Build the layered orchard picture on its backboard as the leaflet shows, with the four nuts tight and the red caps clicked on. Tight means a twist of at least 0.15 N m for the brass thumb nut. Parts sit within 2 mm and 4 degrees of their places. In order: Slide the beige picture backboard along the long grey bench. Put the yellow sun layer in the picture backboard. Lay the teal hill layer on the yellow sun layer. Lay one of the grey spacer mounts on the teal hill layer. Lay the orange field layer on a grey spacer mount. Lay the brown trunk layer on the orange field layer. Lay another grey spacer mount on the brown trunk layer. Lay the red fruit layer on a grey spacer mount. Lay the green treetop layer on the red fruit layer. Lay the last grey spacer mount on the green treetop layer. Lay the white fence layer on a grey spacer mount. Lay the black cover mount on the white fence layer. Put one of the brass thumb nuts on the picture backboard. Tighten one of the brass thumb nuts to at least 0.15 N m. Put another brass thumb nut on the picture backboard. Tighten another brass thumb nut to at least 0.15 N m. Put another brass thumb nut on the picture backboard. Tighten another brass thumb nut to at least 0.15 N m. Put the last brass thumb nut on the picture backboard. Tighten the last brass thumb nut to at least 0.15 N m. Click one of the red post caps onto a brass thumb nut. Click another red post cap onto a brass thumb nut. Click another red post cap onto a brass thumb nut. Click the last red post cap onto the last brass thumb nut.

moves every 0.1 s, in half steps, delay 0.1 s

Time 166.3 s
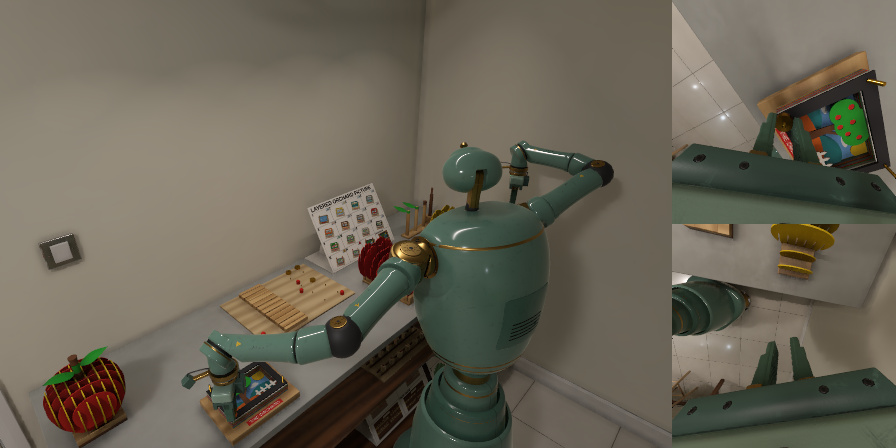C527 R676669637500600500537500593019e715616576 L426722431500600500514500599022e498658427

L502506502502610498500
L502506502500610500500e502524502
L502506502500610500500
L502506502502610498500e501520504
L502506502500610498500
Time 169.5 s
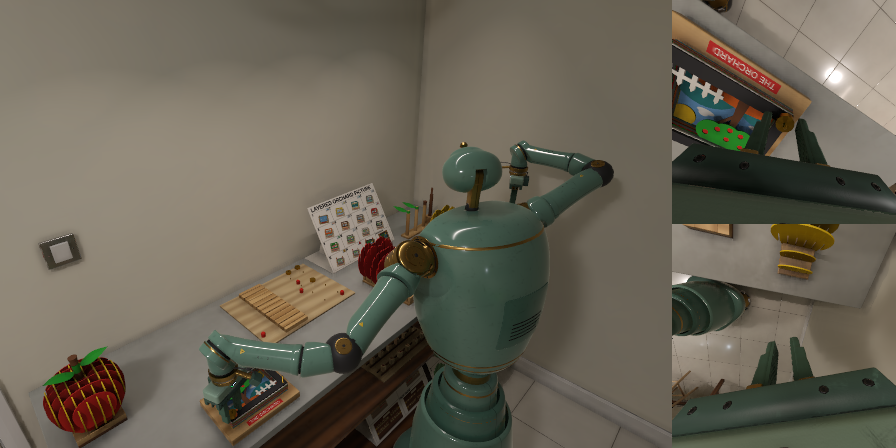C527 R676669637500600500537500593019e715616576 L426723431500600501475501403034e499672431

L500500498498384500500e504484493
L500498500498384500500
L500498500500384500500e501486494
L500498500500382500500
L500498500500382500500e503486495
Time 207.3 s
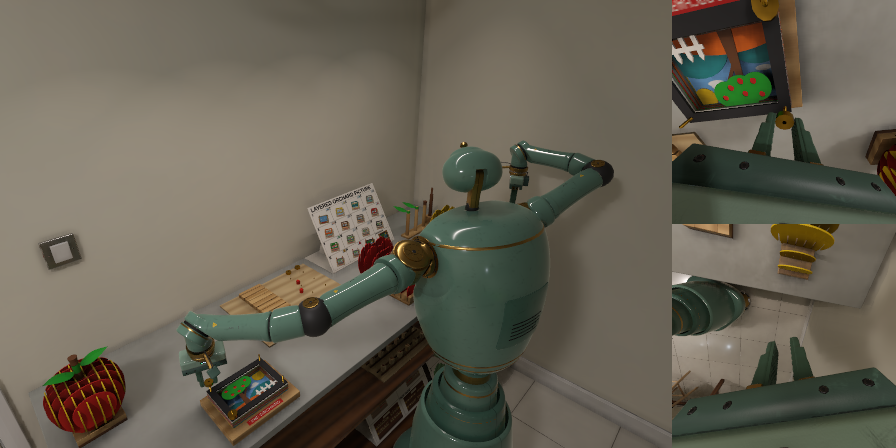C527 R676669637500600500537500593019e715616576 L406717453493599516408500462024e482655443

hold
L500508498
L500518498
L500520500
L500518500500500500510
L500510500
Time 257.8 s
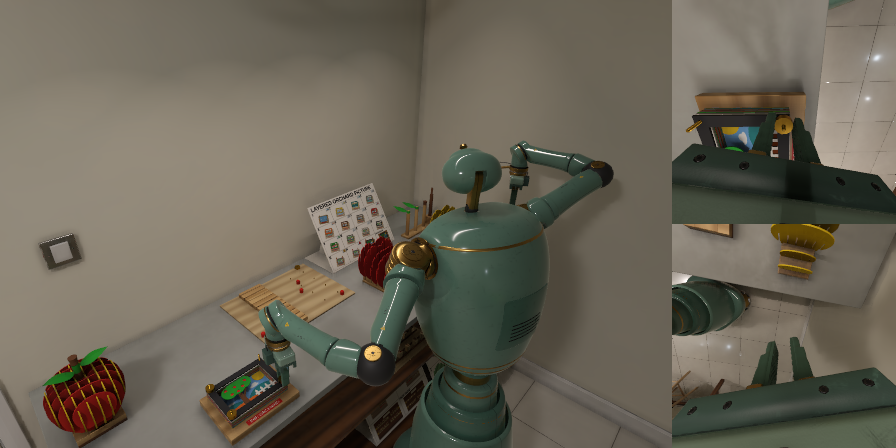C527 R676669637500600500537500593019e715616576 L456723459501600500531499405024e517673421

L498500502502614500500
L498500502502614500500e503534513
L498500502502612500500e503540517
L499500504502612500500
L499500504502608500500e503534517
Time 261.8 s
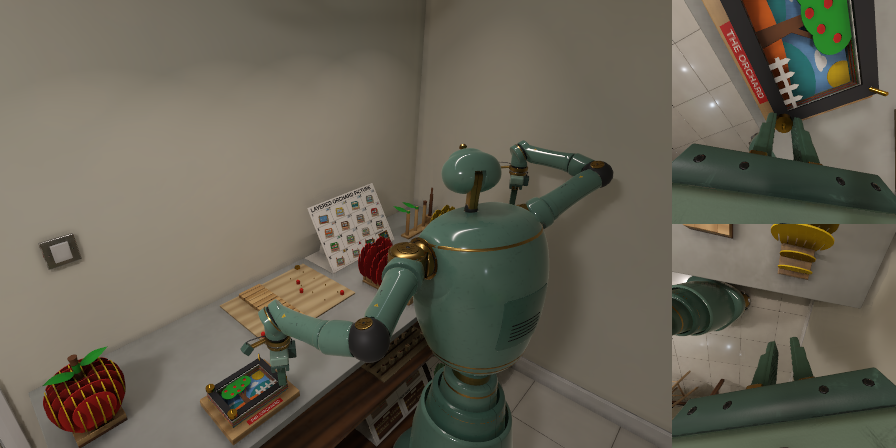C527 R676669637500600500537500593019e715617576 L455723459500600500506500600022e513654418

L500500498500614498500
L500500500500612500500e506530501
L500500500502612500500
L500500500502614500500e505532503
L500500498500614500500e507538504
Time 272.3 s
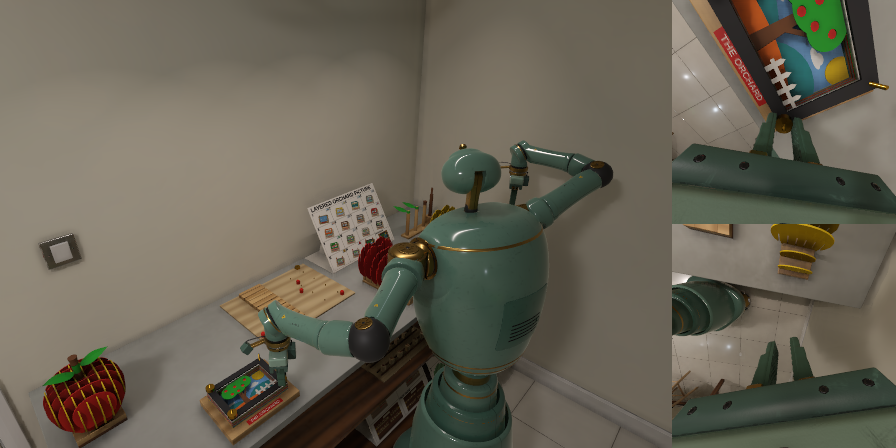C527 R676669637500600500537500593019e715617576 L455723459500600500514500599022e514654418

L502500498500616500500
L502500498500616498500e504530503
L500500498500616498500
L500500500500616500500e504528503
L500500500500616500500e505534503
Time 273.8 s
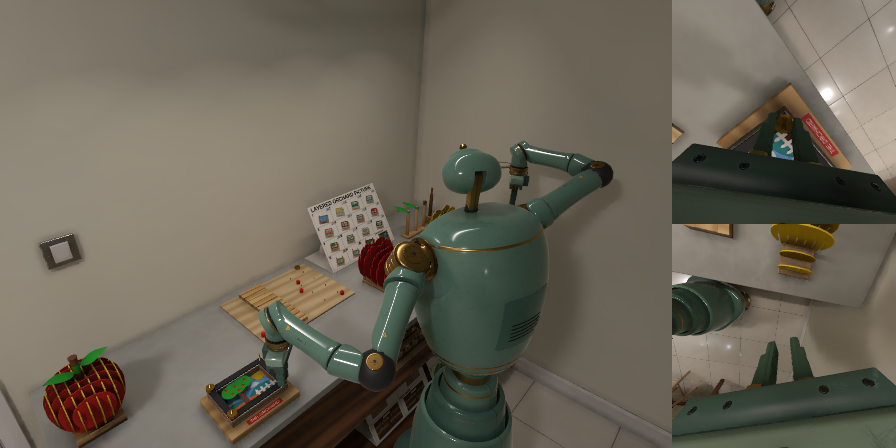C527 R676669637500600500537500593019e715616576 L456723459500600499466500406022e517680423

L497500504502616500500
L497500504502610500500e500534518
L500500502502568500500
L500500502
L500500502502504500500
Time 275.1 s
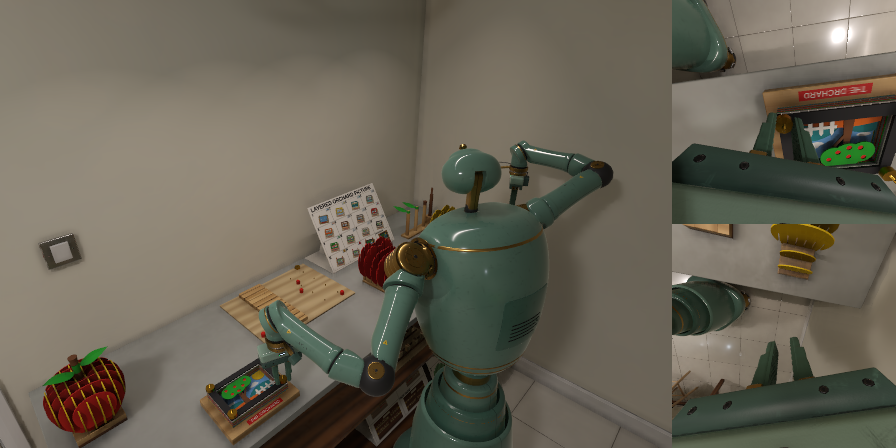C527 R676669637500600500537500593019e715617576 L455723459500600499413500450033e518685426

L500498498500386502500
L500498500500386502500e497464485
L500500500500386500500e496470489
L500500498500386500500e496472491
L500500498498402502466
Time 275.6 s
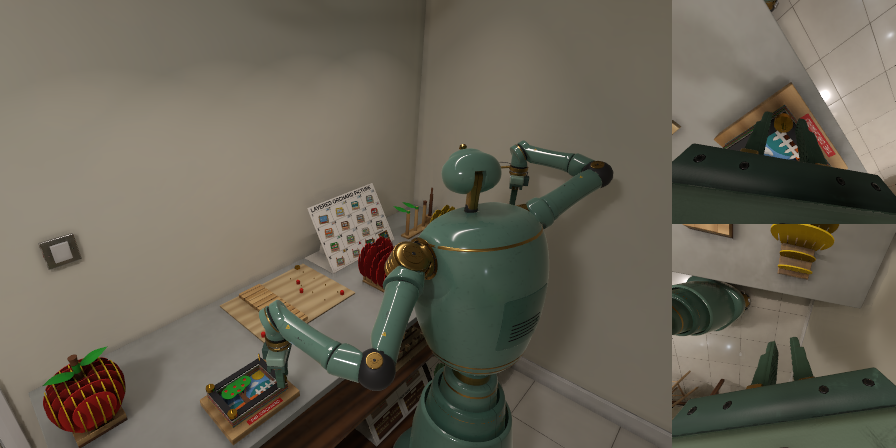C527 R676669637500600500537500593019e715617576 L455723459500600499515499401034e517674421

L500498500500480500500e500496498
L500498498500564500500
L500498500500602500500e504528509
L500498500500608498500e501536515
L500498500500608498500
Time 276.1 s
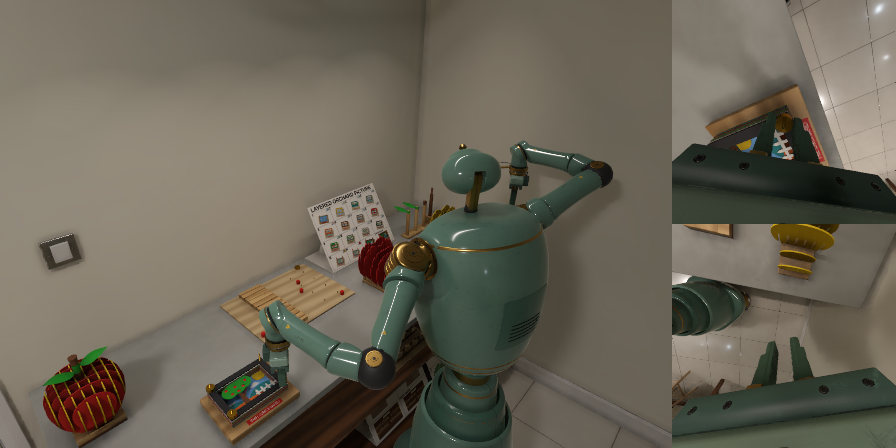C527 R676669637500600500537500593019e715617576 L455723459500600499491499400022e517678422

L500500502500600500500e504528511
L500500502502562500500
L500500502502524500500
hold
hold
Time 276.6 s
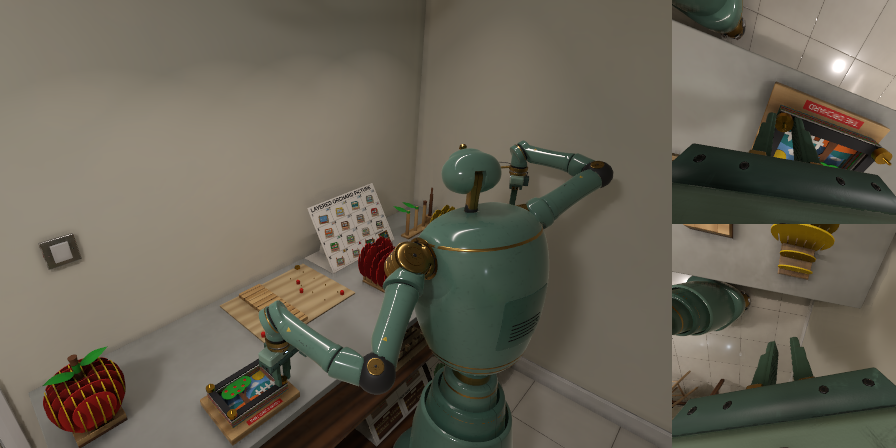C527 R676669637500600500537500593019e715617576 L455723459500600499438499422023e518681424

L502498500500502500511
hold
hold
L500500500
L500496500
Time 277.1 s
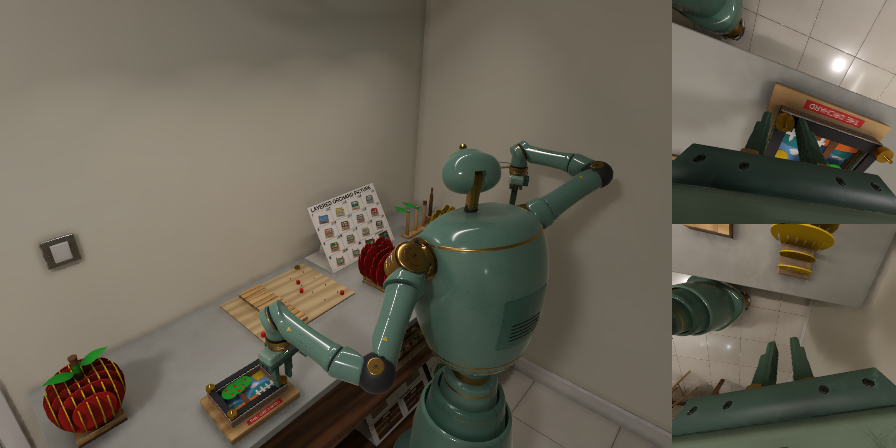C527 R676669637500600500537500593019e715617576 L456723459500600499437499422034e518681424

L500474500
L499450504502502500500e490468490
L499434524504504503500e479458492
L498432549505506505500e470456496
L497456575505506503500e458466507
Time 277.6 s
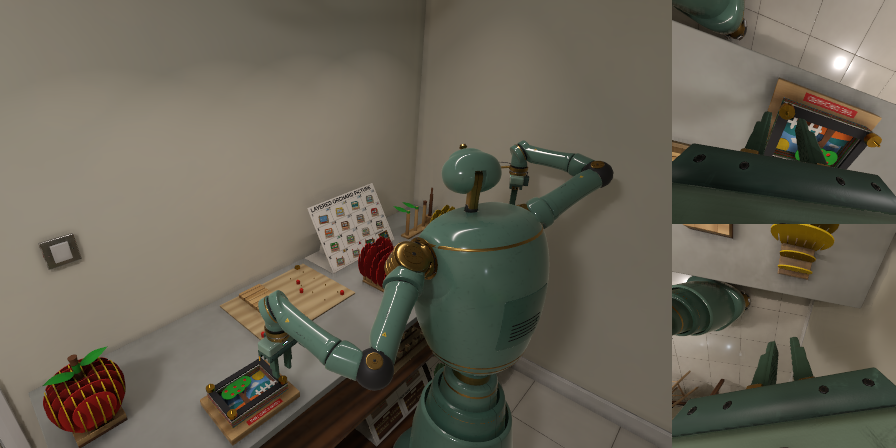C527 R676669637500600500537500593019e715616576 L455713461498600501436499423034e515675422

L496484595504504503500e446484521
L497496604505504505500e440490532
L496498605505506505500e440488534
L496500605505506505500e436482540
L496500605507506506500e438480544
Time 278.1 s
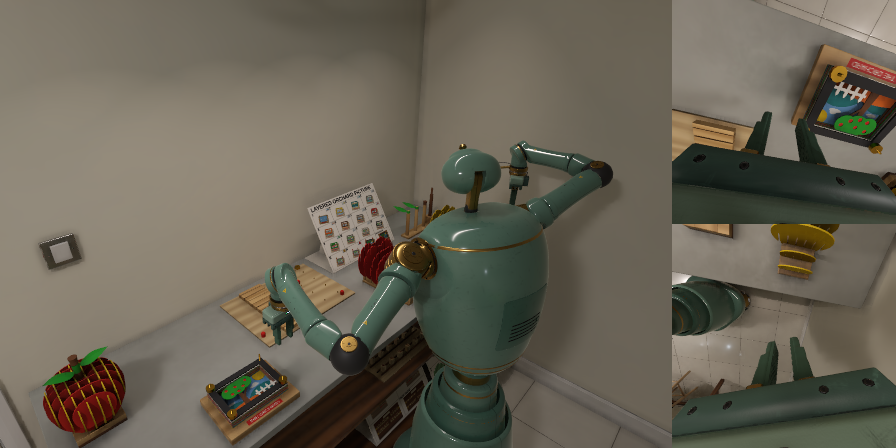C527 R676669637500600500537500593019e715617576 L454708486494600504432499427034e501669428

L496500605507506506500e436476552
L496498605507504506500e438468554
L496498605507504506500e438458563
L495498603505506505500e442448563
L495498603505506505500e444440572
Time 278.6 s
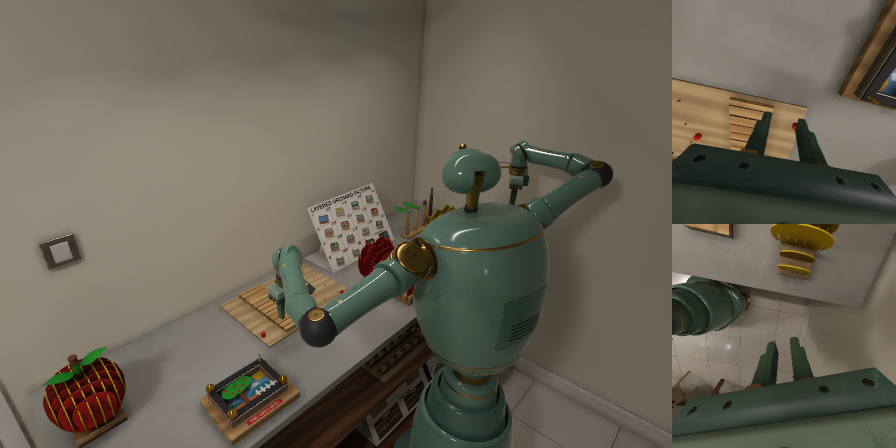C527 R676669637500600500537500593019e715616576 L453708519490599509428499430034e479656446

L494498605507506506500
L496498605507506504500
L496498605507506504500
L496498605509504506500
Re500500500 L494498605509504506500e481476592
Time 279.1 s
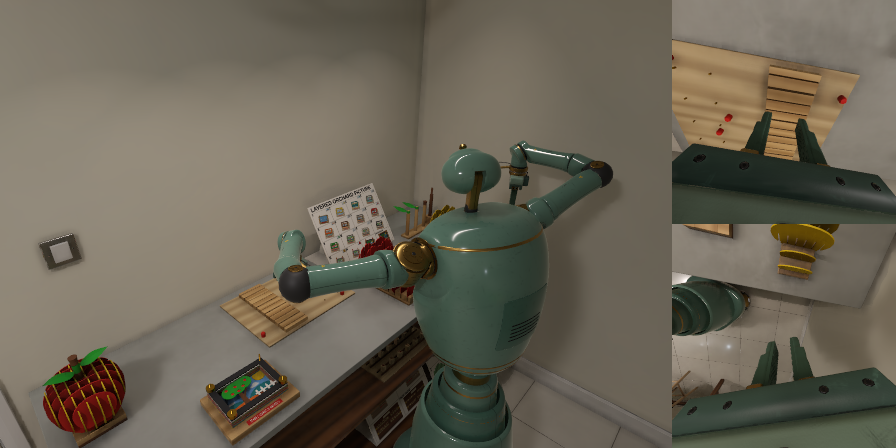C527 R676669637500600500537500593019e715617576 L452708548487598514425500434034e468642471

L494498605507506506500
L494498605507506506500
L494496607507506506500
L494498607507506506500
L494498605507506506500
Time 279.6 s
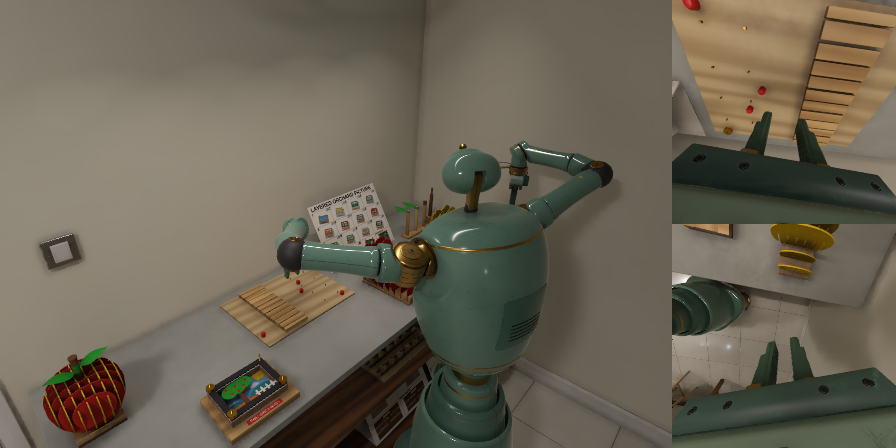C527 R676669637500600500537500593019e715617576 L452708574484597519422500438034e466639493

L494496605509506506500e517496594
L494496605509504506500e523502595
L492496605507504506500e529514594
L494502605507506506500e536524591
L493508601507506506500e544528591
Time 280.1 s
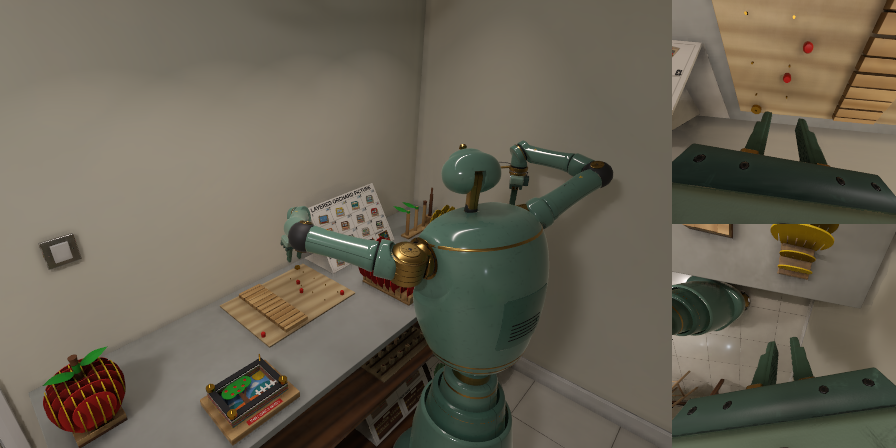C527 R676669637500600500537500593019e715617576 L451708606482595526418500442034e474641524

L494520585507504506500
L494530566509506506500
L494538546509506506500
L494542527507504506500
L495546515505504505500
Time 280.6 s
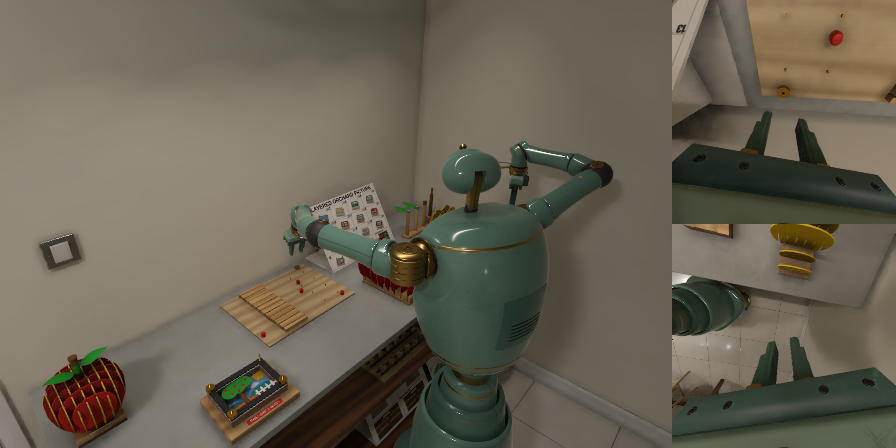C527 R676669637500600500537500593019e715617576 L450715624481593532416501446034e482650539

L494546509505504505500
L495538503
L498528500
L498516498
L498506500
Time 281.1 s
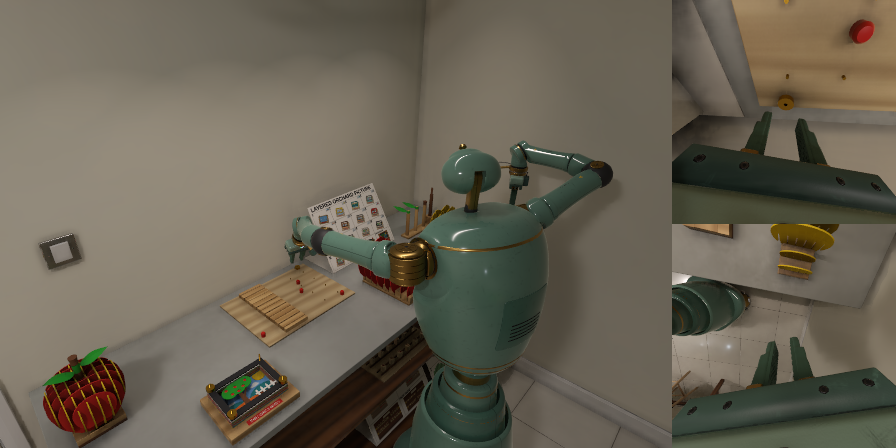C527 R676669637500600500537500593019e715617576 L450726627479591535414500448034e485657542

L498502500
L500502498
hold
hold
hold
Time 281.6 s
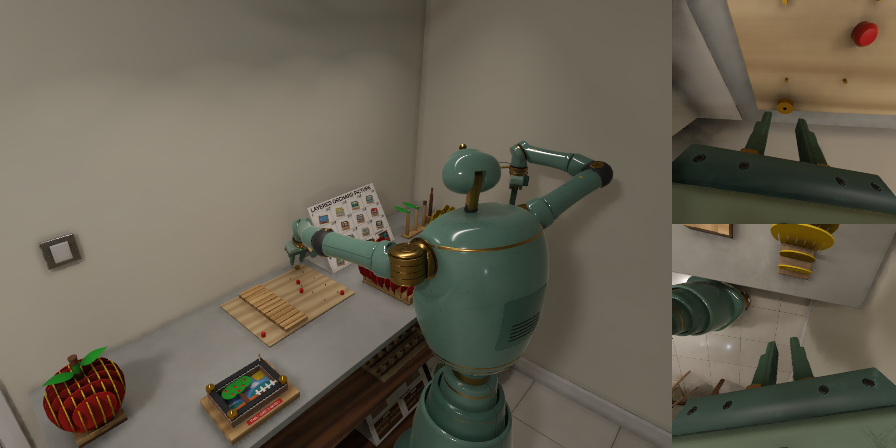C527 R676669637500600500537500593019e715617576 L449727627479591535414500448034e486658542

L500514498
L501530496
L503532496
L502524498
L500514500
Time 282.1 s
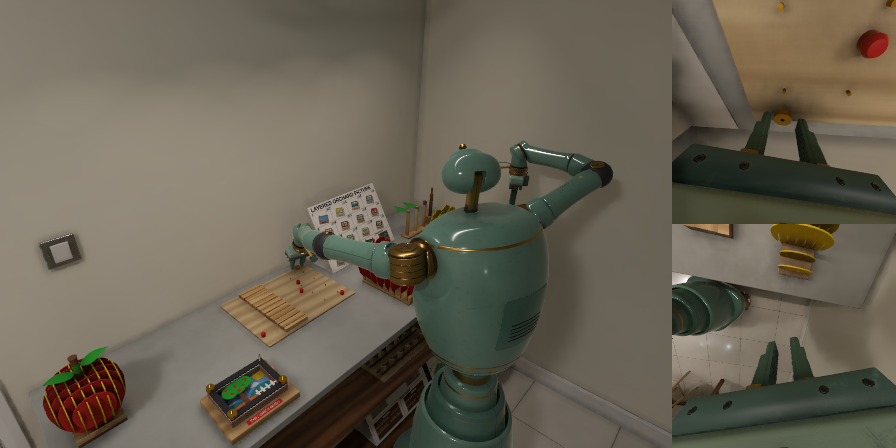C527 R676669637500600500537500593019e715617576 L450733626479591535414500448034e487661542

L500506500500500500466
hold
hold
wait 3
L500494500
L500470500
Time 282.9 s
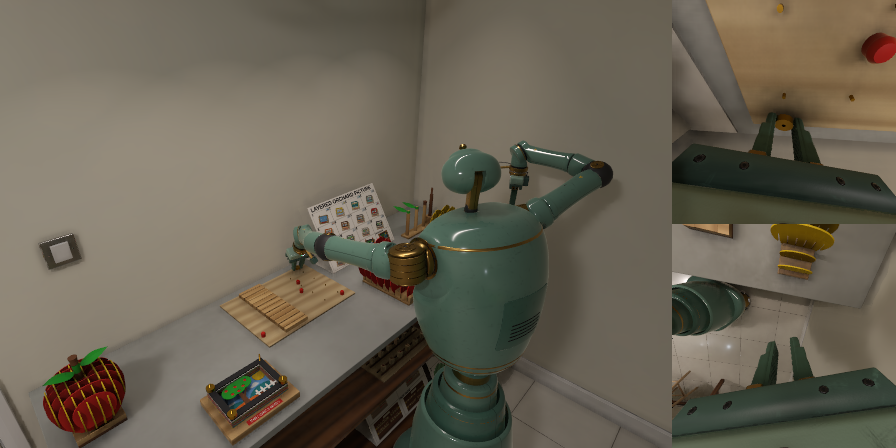C527 R676669637500600500537500593019e715617576 L450734626479591535414500448023e488663543

L500442498500496500500e482454490
L500414498500476500500
L499400494500452500500
L496408471498426500500
L494426441498406500500e497426493
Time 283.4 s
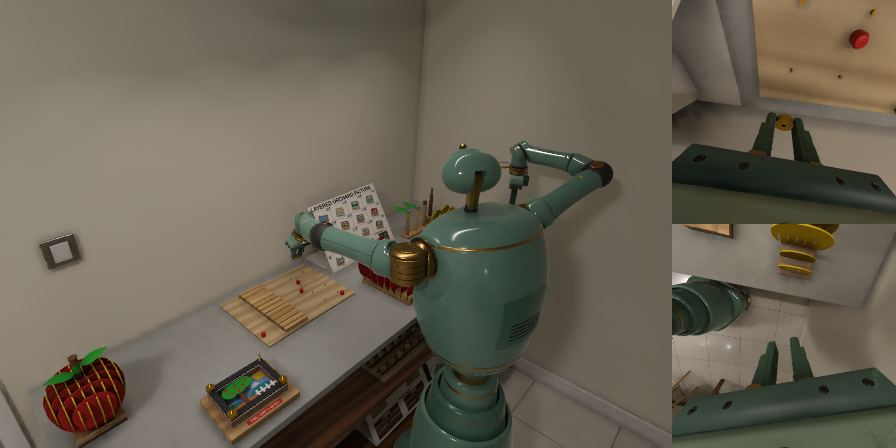C527 R676669637500600500537500593019e715617576 L449715625471591529430500428023e484647541

L491456414500396500500e493440486
L489484396498392500500e490466480
L487496387498390500500e484492480
L487498387498390500500e484498480
L489500387498390500500e482504478
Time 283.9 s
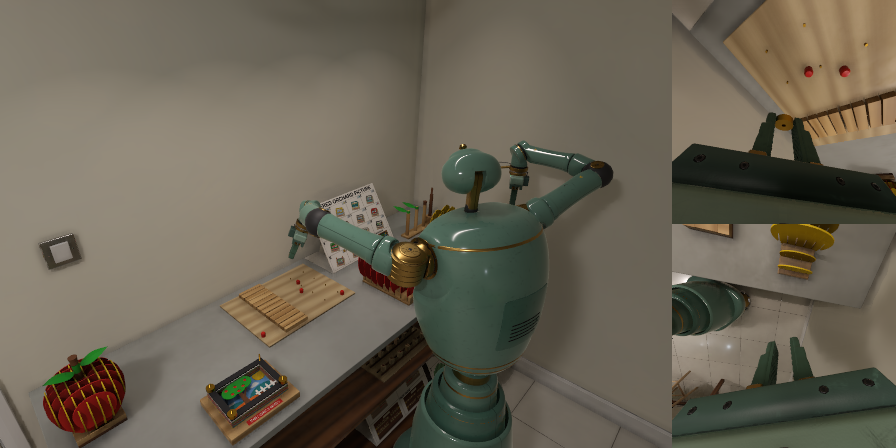C527 R676669637500600500537500593019e715617576 L447707602459591496512501401023e481638536

L491500388498388500500e479510471
L489500387498390498500e474512466
L489500387498390498500e469518453
L489500387498390500500e468516440
L489498389498390500500e469510432
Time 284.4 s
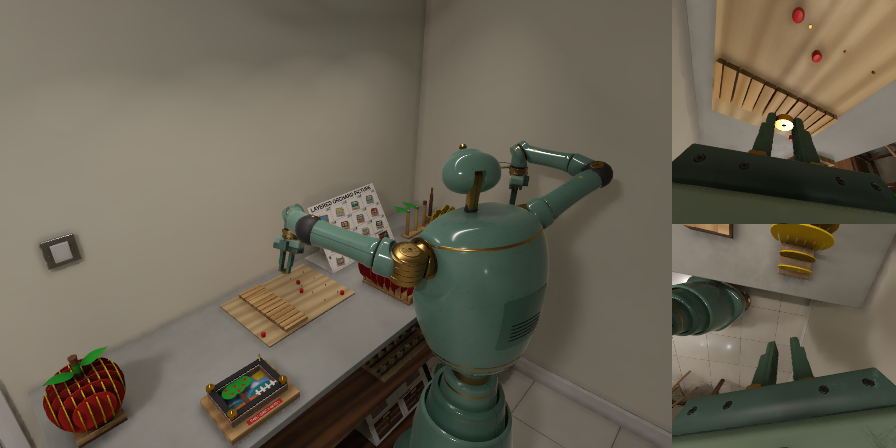C527 R676669637500600500537500593019e715617576 L444707572484592464592501461023e474639525

L490498390498390498500e470510418
L491498388498390498500e471510404
L489500387498390498500e476514393
L489498389498390500500
L489498389500390500500
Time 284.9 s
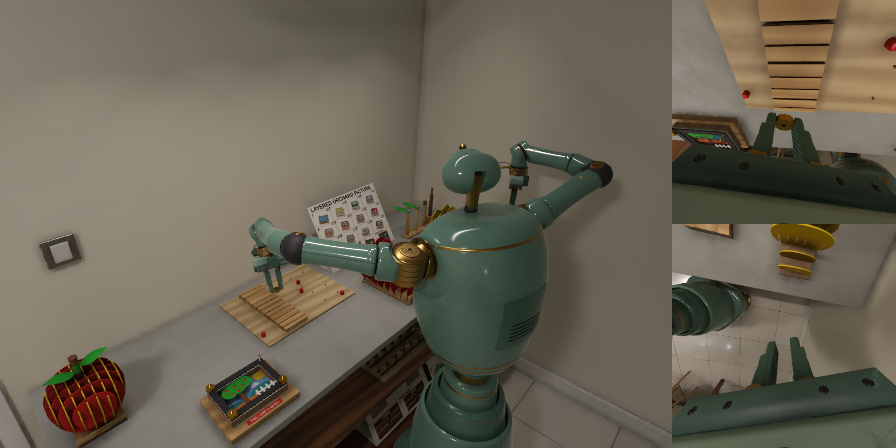C527 R676669637500600500537500593019e715617576 L441707542524592468580500559023e466642500

L489500389500390498500
L489500389500390498500
L488498391500392500500
L490498392500394500500
L490500392498394498500
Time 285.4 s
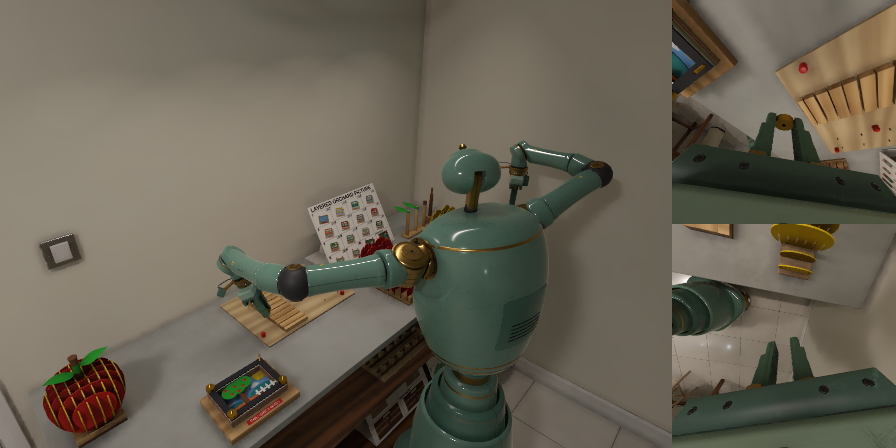C527 R676669637500600500537500593019e715617576 L437707512540592505488500599023e471647462

L488500393498392498500
L488500393498394500500
L490504402500414500500
L491510416500438500500
L494520450498466500500
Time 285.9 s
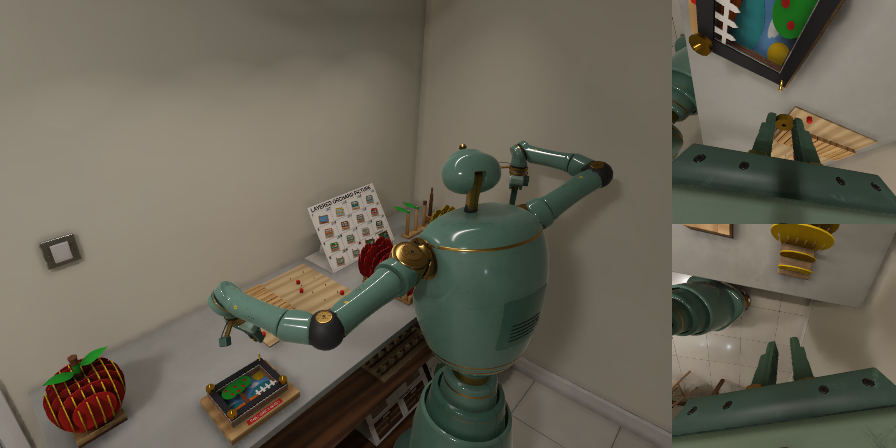C527 R676669636500600500537500593019e715617576 L434707482519591536411500546023e490659434

L497526483e511516494
L498520498
L500508500500500500500
L500502500
hold
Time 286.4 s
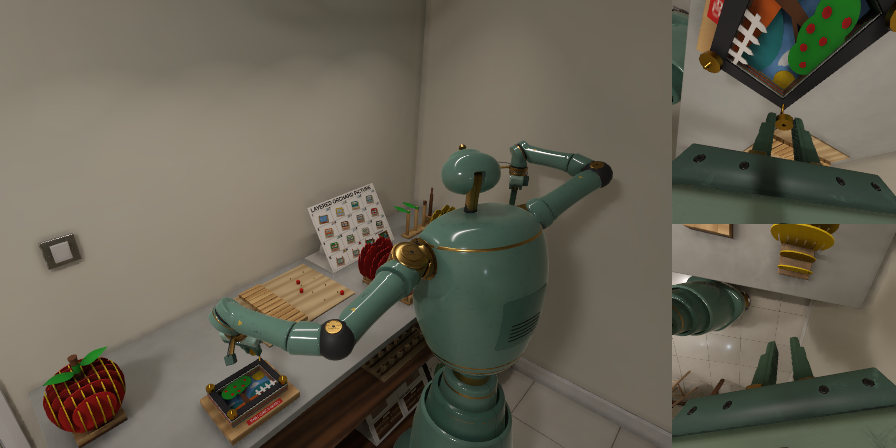C527 R676669637500600500537500593019e715617576 L433712476513591538405501532023e495662430

L500500500
hold
hold
L507506508
L509512516
L510514520
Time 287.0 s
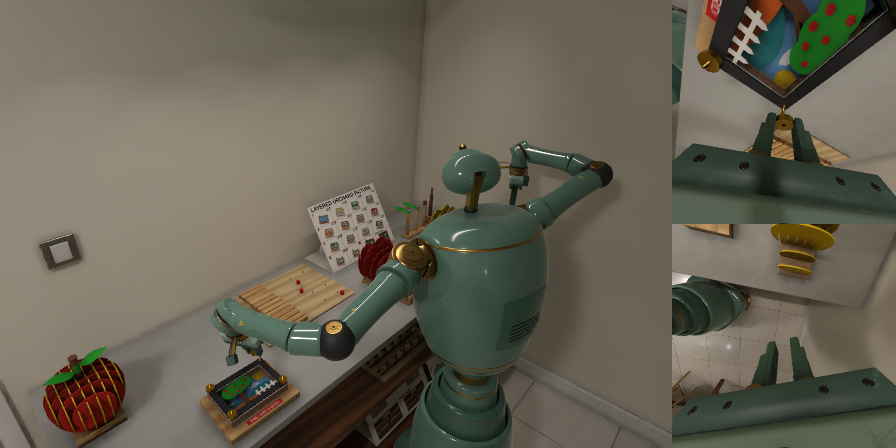C527 R676669637500600500537500593019e715617576 L434714478513591538405501532023e495662430

L508512518
L506512511
L503510505
L502510502
L502510500
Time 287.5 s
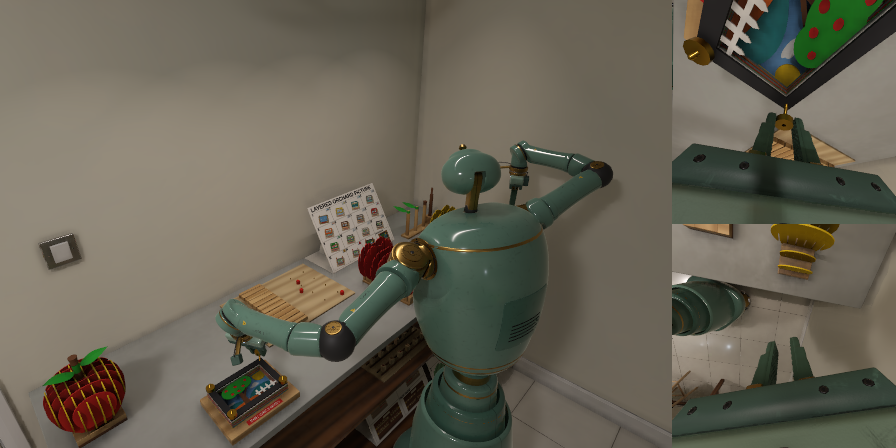C527 R676669637500600500537500593019e715617576 L436717481513591538405500532023e495663430

hold
hold
hold
L500508500
L500518500
L500520500e502512502
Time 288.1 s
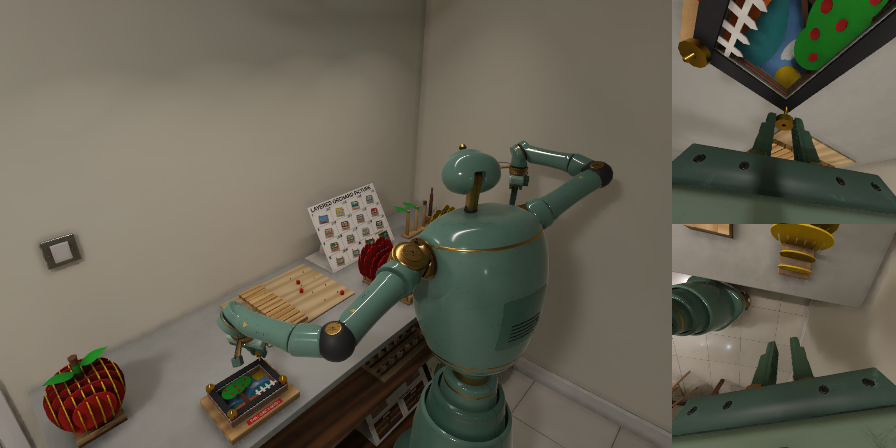C527 R676669637500600500537500593019e715617576 L436720481513591538405500532023e495663431

L500518498500500502511
L500510498
L500504500500500500500
hold
L500500500498500500500
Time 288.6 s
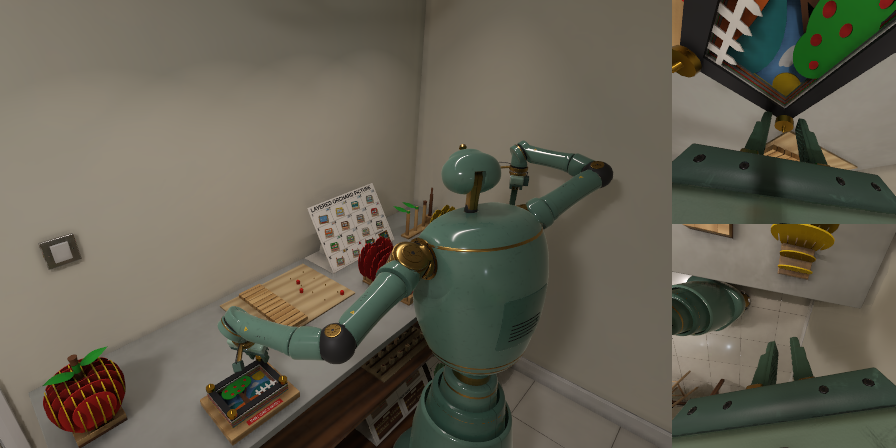C527 R676669637500600500537500593019e715617576 L436723481513591538405500532034e495665431

L500498498487500505500
L500498498473500511500
L500498498463500513500
L498498498458500514500
L498500498465500513500e483486513
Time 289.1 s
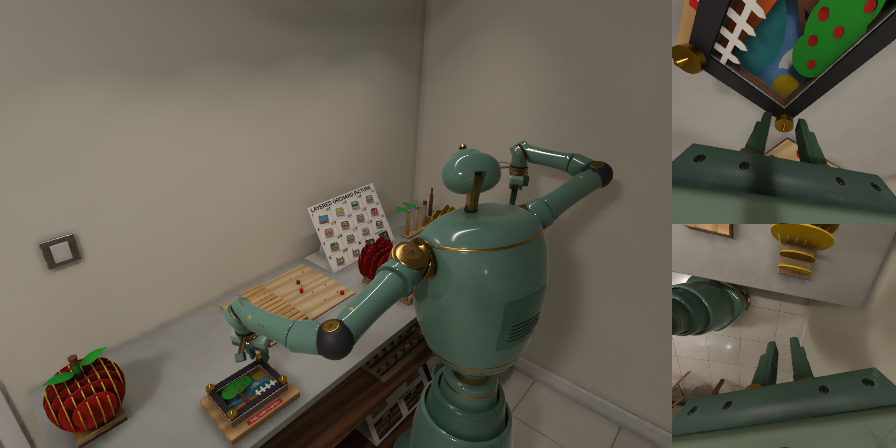C527 R676669637500600500537500593019e715617576 L436723480507598521405500532034e493661431

L500500498473508511466
L500500498484550507500
L500500498496592501500e497510505
L500500500500612500500
L500500500500614500500e502512500
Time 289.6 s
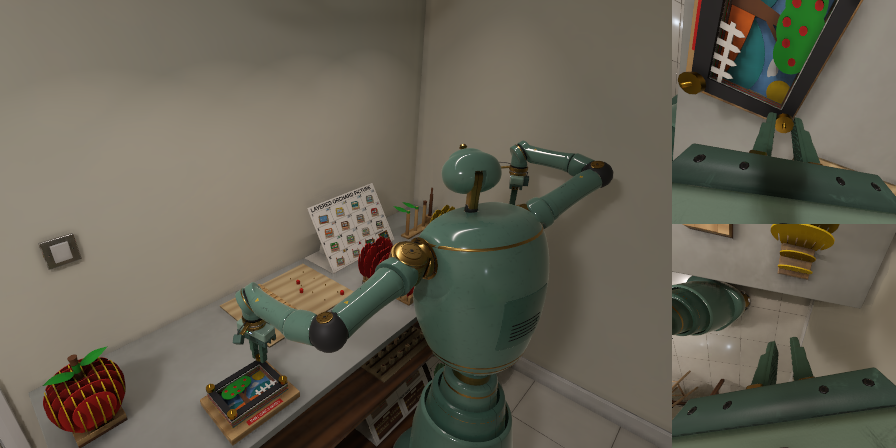C527 R676669637500600500537500593019e715616576 L436723480500600500423500564022e491660433

L500500500500614498500e502518502
L500500500500616498500
L500500500500616500500e502514502
L500500500500614500500e504516501
L500500500500614498500e504520503
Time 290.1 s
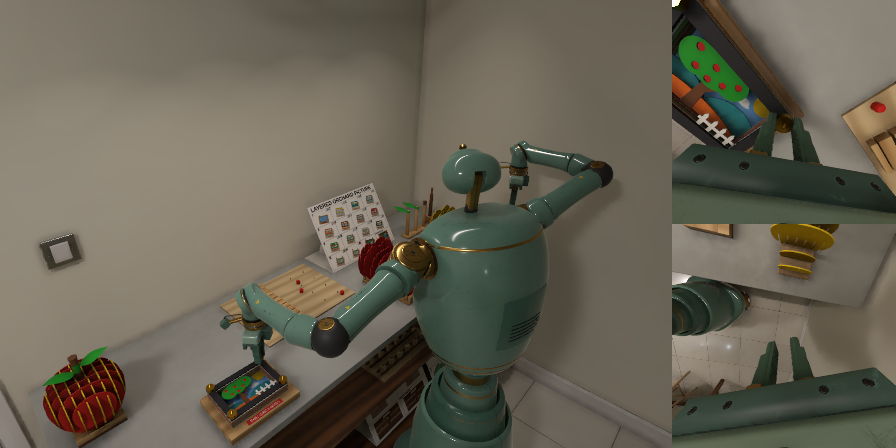C527 R676669637500600500537500593019e715617576 L436723480500600500533500594022e492664434

L500500500500614500500
L500500502502614500500e504518503
L500500502500616498500e503522505
L502500502500616500500
L502500502502614500500e503520505
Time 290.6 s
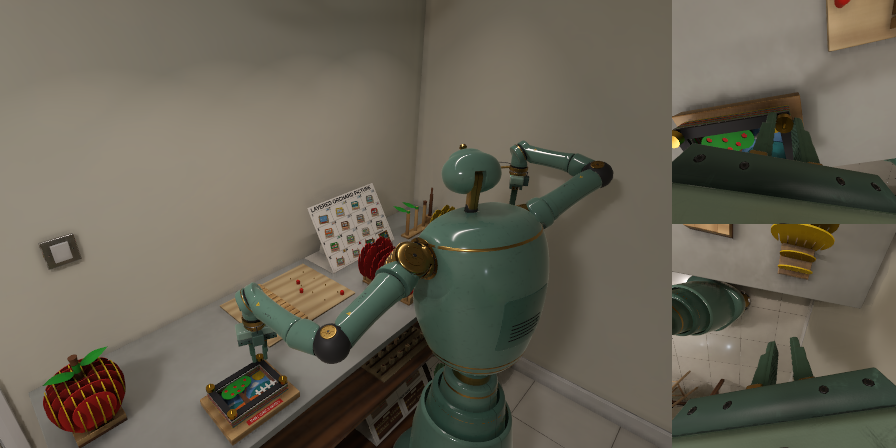C527 R676669636500600500537500593019e715617576 L435723480500600499597500524022e492669435

L502500502502614498500e505524505
L502500502502616498500e505526507
L502500502500616498500
L502500502500614498500e502522509
L502500502502614498500
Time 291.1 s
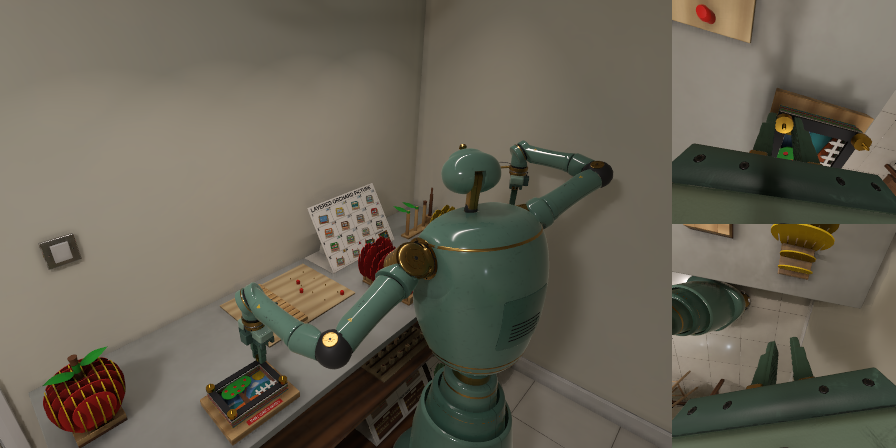C527 R676669637500600500537500593019e715617576 L435723480500600500565500424022e493674436

L502500502502616498500
L502500500502616500500e500498498
L502500500502614500500
L502500500500614498500
L502500500500616498500e502518509
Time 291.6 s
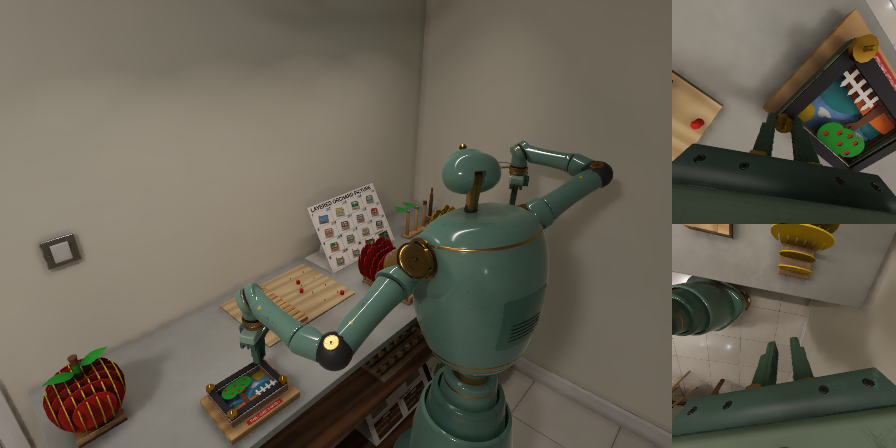C527 R676669637500600500537500593019e715617576 L435723480499600500452499412022e493677437

L502500500502616498500e503528513
L502500502502606498500
L502500500500566498500e502516509
hold
hold
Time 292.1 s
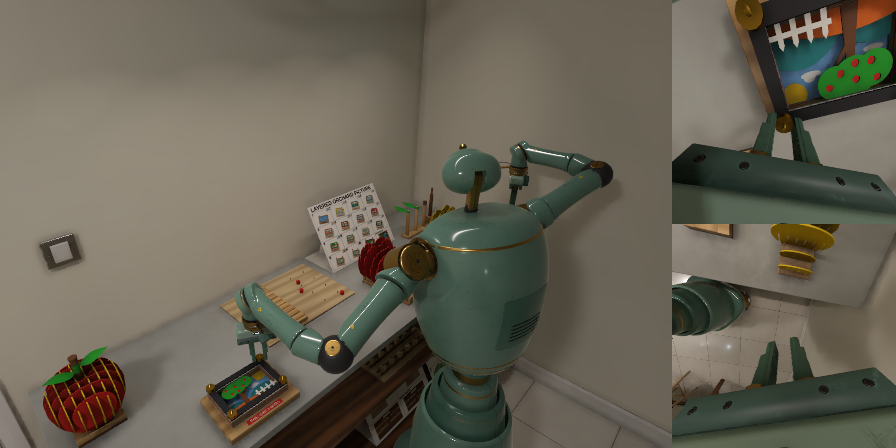C527 R676669637500600500537500593019e715616576 L435723480500600500402499478022e494682439

hold
L502500500500450500512
L502500500500400500500e497476487
L500498500500384500500
L500498500500382500500e496476491
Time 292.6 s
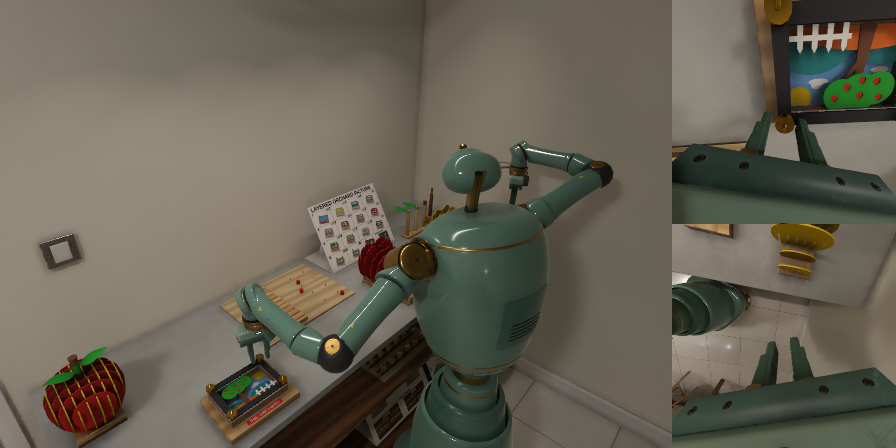C527 R676669637500600500537500593019e715617576 L436723480500600500417499444034e494679438

L500498500500384500500
L500500498500384500500e498478491
L500498498500384500500e497482493
L500498500500382500500
L500498500500382500500e495476495
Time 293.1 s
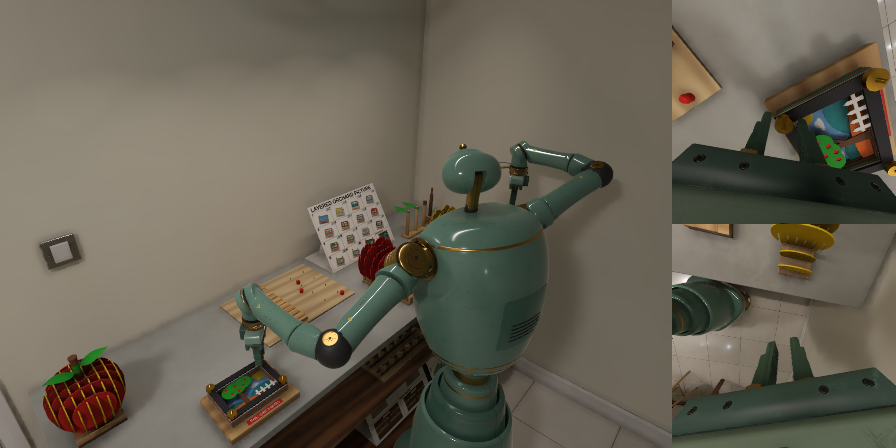C527 R676669637500600500537500593019e715617576 L436723480500600500514500401034e493673435

L500498500500384500500e496484497
L500500500500384500500
L500500500498384500500e496482497
L500498498498384500500
L500498498500384500500e499482496
